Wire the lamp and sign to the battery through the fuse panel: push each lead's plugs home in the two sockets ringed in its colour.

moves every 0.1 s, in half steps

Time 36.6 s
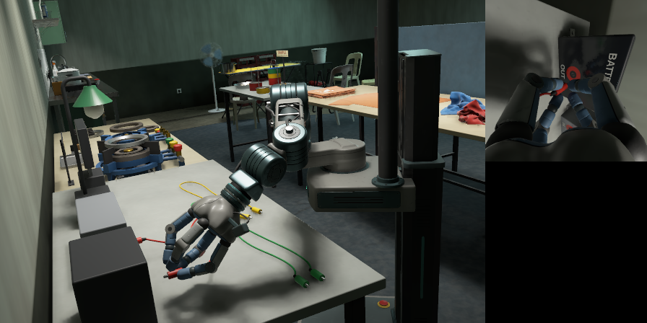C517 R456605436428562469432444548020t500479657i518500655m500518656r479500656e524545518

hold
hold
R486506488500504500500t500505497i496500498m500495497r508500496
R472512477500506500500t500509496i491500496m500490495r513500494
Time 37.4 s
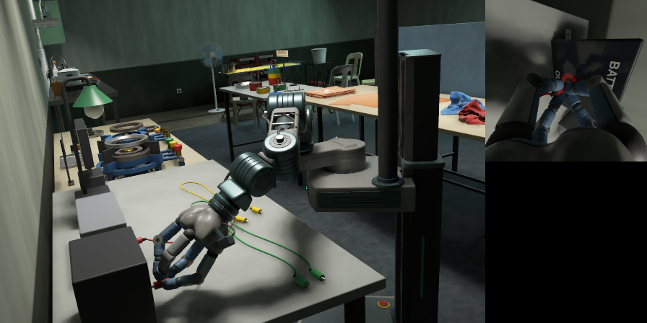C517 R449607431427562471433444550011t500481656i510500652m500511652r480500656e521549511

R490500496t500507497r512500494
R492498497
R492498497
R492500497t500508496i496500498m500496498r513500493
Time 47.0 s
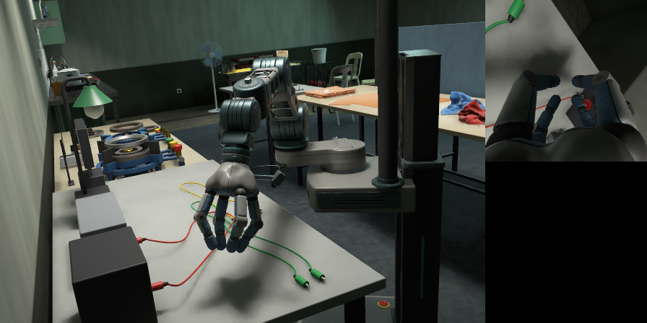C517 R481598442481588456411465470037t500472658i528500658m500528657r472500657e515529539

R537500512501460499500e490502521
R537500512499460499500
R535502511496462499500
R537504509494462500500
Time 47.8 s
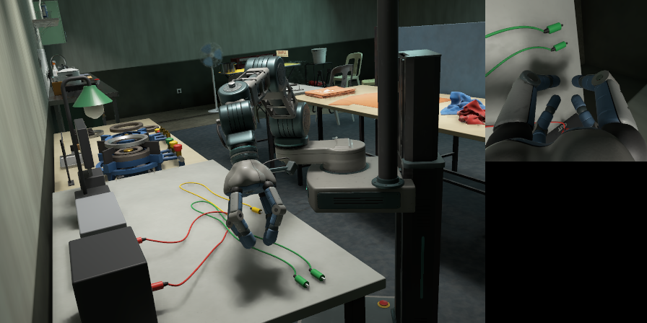C517 R497599446509585447441462429037t500472658i528500658m500528657r472500657e511529548

R535514508487466496500
R530516505489468494500
R521518502489472494500
R516516499492480494500
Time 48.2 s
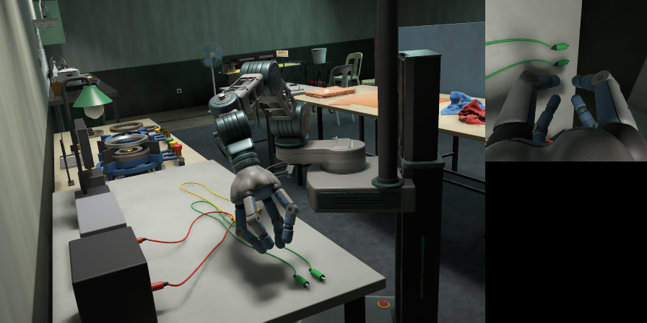C517 R505603447526578444460456420037t500472658i528500658m500528657r472500657e508532548

R509514497494488497500
R504508496
R501504499499498499500
R500502500
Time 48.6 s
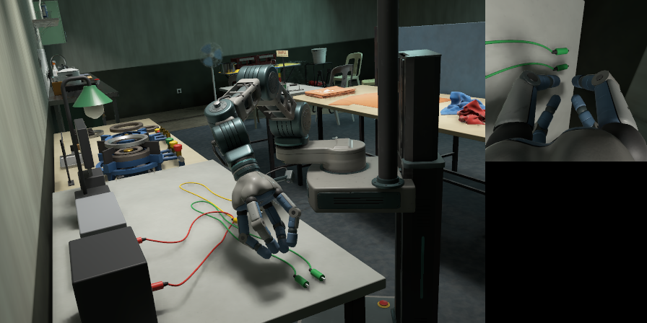C517 R506605447530577443463454419037t500472658i528500658m500528657r472500657e506534547

hold
hold
hold
hold
R517514492490500496500
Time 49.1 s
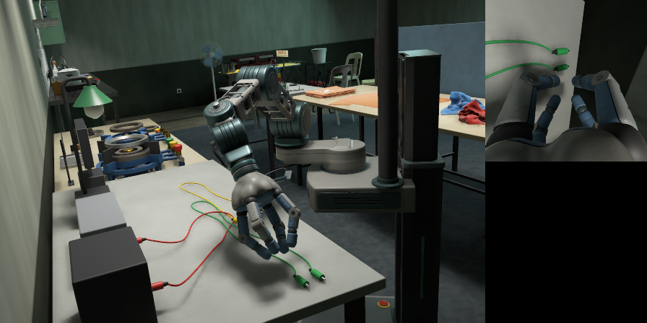C517 R506605447531576443463454419037t500472658i528500658m500528657r472500657e506534547

R536530482479500490500
R544536477476500487500
R540536478476500487500e500540494
R527536482
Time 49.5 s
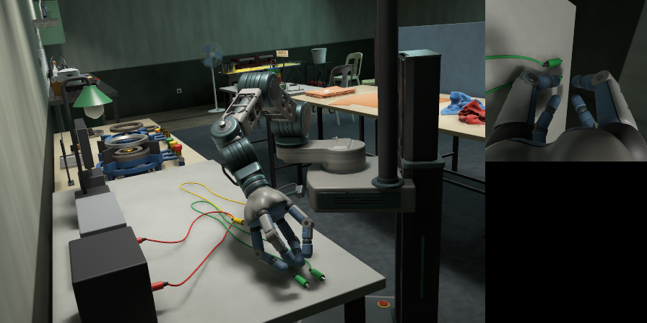C517 R514611442537564433459446426037t500472658i528500658m500528657r472500657e506540546

R513532490493500496500t500501500i499500500
R506526494t500504498i494500498m500495498r505500498
R501520499t500505500i496500500m500496500r504500500
R500512500t500502499i497500499m500497499r503500499
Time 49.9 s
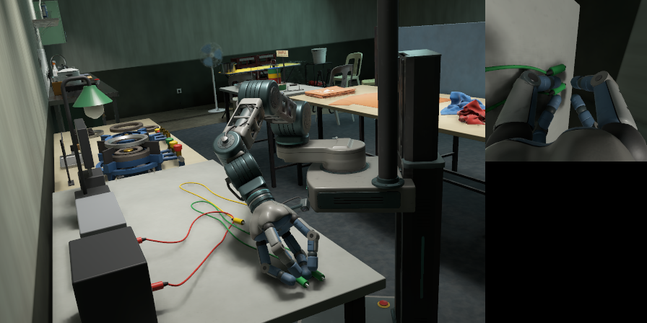C517 R516617440538561431458444428033t500474657i525500657m500526657r474500657e506544544

R500510500t500503499i495500498m500495498r505500498
R500510500t500500501i499500500m500500501r499500500
Rt500502500i496500499m500496499r503500500
Rt500503499i494500498m500494498r505500499
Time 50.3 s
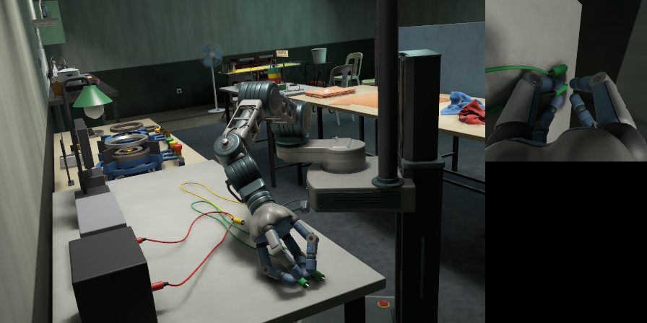C517 R516618440538561430458444428025t500479656i522500656m500523657r478500655e506544544

R500508500
Rt500503499i495500498m500495498r505500498
hold
hold
R499500501t500504499i497500499m500497499r507500498
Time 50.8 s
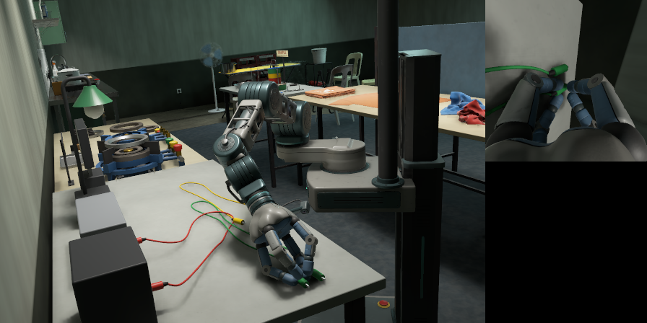C517 R516618440538561430458444428017t500480656i515500654m500516654r479500655e506544544

R497492503i496500498m500497498r507500497
R490480510t500505498m500496498r508500497
R480468519501502501500t500503499i501500501m500501501r505500498
R467464532506508503500t500501500i505500503m500505503r501500500
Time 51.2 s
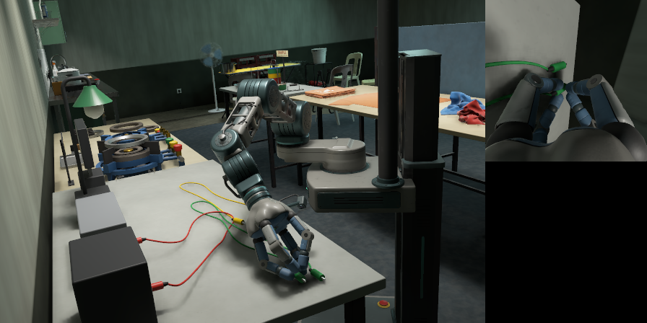C517 R514614442537562431458444428014t500480656i512500653m500513653r480500656e505542546

R458466540508516503500
R452470546513524504500r502500499
R448474550515530507500t500503499i500500501m500500501r504500498
R447478551518534507500i499500500m500499500
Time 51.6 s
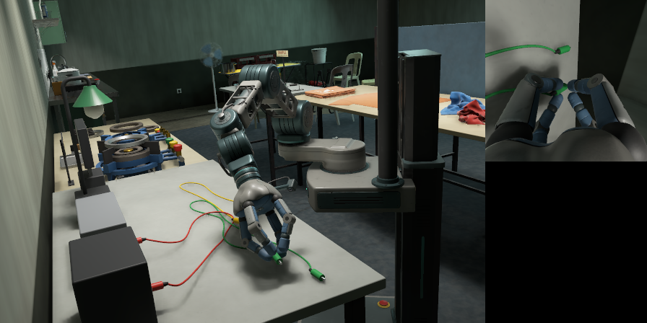C517 R504608452523569431449449431019t500479657i517500655m500518655r479500656e508533556

R445482550518534505500i498500499m500497499r506500498
R445484550518534502500t500504498i497500498m500497498r507500497
R442486550517536503500t500503499i499500499m500499499r505500498
R442486550516536502500t500504498i498500499m500498499r506500498e516484529
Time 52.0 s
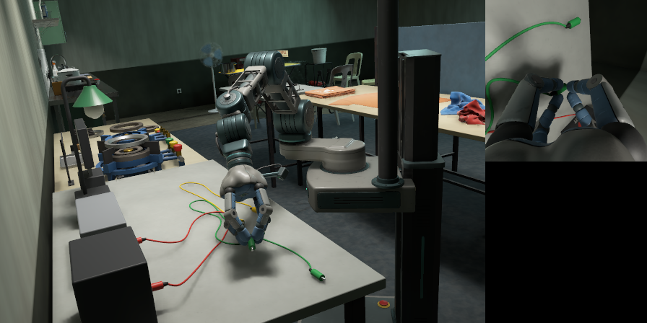C517 R491605463505577437433455441016t500480656i514500654m500515654r479500656e513525564

R442488550514536500500t500505498i498500499m500498499r507500497
R442490550511538500500t500504499i499500500m500499500r506500498
R444492548508538500500t500503499i501500500m500501500r505500498
R442494550506538500500i501500500m500501500r506500497
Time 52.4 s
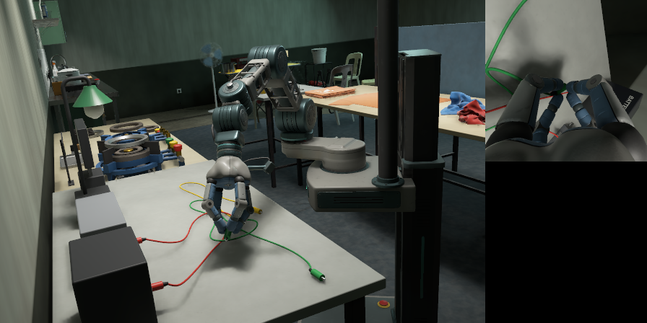C517 R480603472490582443420460455015t500480657i513500654m500514654r479500656e515522570

R441494548503538500500t500504498i499500500m500499500r508500497
R441496548499540501500t500502499i502500501m500502501r504500498
R441496548496540501500
R441498548494538503500m500503501r503501499
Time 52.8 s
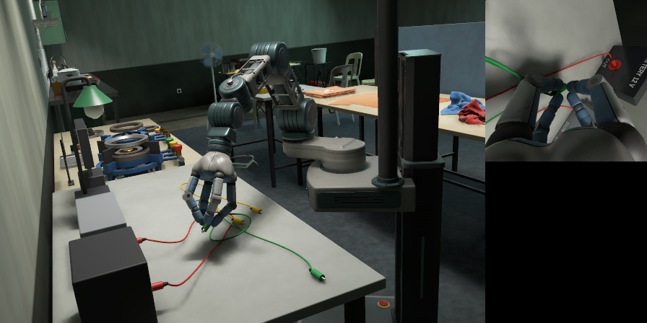C517 R465602484473582449410460483017t500480657i515500654m500516654r479500656e517520574

R438498548494536506500m500501500r505501498
R438500546491536508500t500503498i499500499m500499499r506501497
R438500546490536510500t500502499i499500500m500499500r505501498
R440502544490536513500i501500500m500500501r504501498
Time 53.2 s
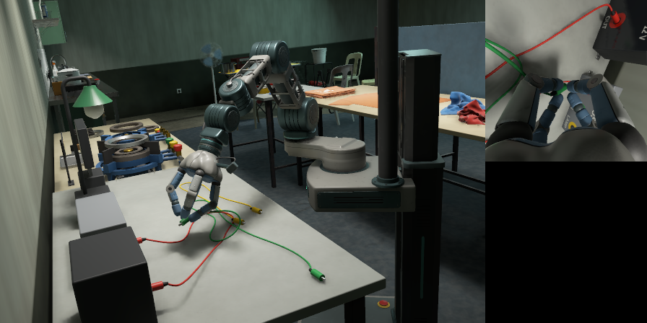C517 R452602494456577454411455509017t500480656i515500654m500516654r479500656e517520577

R437502544488536514500t500503499i499500500m500499500r505500498
R437504541488534514500t500502499i501500500m500501500r504500498
R436506537490534515500m500501500r503500499
R440510530493530515500t500503499i500500501m500499500r504500498e492528480
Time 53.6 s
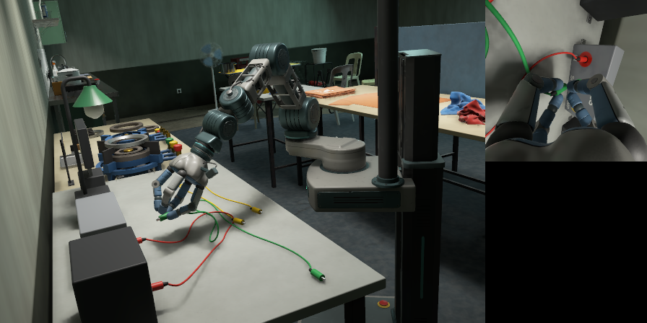C517 R437602503438569462422449535018t500480656i515500654m500516655r479500656e516522577

R447510520494526514500t500504499i498500500r506500498
R457508513496518510500i497500499m500497499r507500498
R469508502497512508500t500505498i496500498m500496498r509500497
R482506498m500497499r508500497
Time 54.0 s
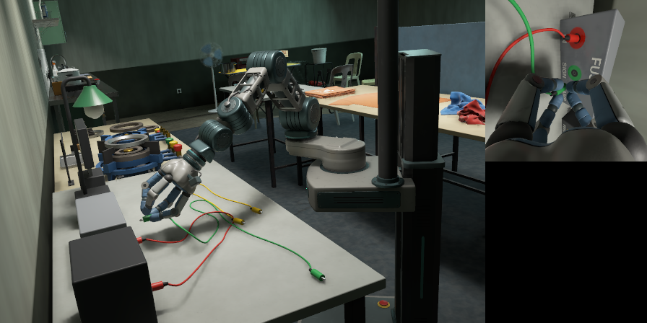C517 R428604506428562469432445548015t500480657i513500654m500514654r479500657e514527572

R493504498t500503499i502500501m500502501r504500498
hold
R500500500
hold
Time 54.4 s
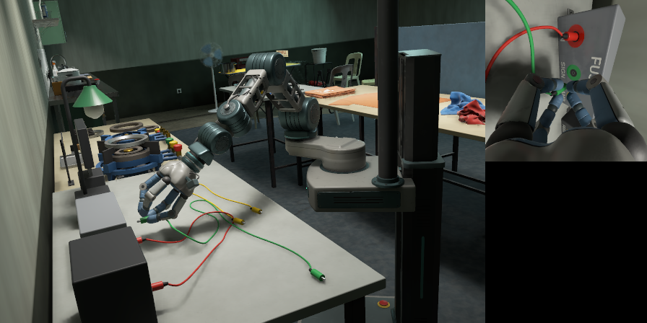C517 R427605506427561469433444548016t500480657i514500655m500515655r479500657e514527572

hold
hold
R488506484t500505498i496500499m500496499r508500497
R475512471t500507497i495500497m500495497r510500495
R472514468
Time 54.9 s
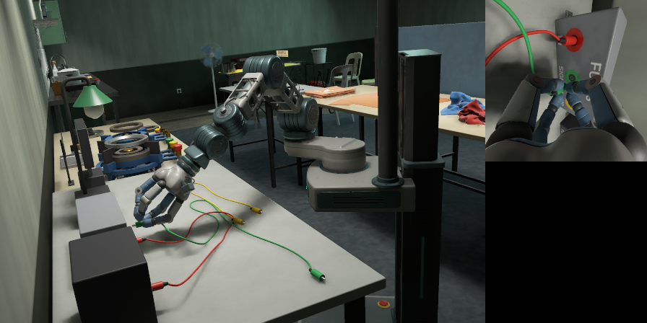C517 R423606502427562470432444548013t500481657i512500653m500513653r479500656e511529569

R478506480i497500499m500497499r510500496
R483500488i499500500m500499500
R487500493
R492502494r509500496
